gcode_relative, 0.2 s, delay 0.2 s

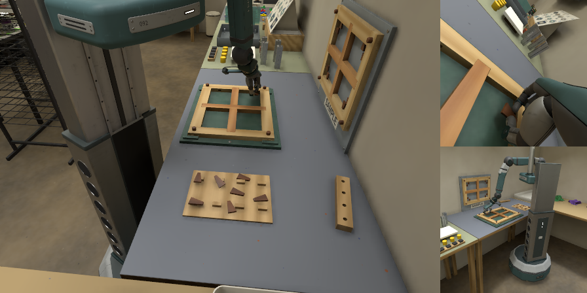R 110 558 834, 20 3 -98, -17 99 0, 3, tips 18 33 106, 18 59 108, 6 44 64. Base. Camera 586 -389 1366, -45 65 -62, 82 58 1

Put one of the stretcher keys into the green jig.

G91 G1 X0.0 Y0.0 Z0.0 A0.0 B0.0 C0.0 S0.0
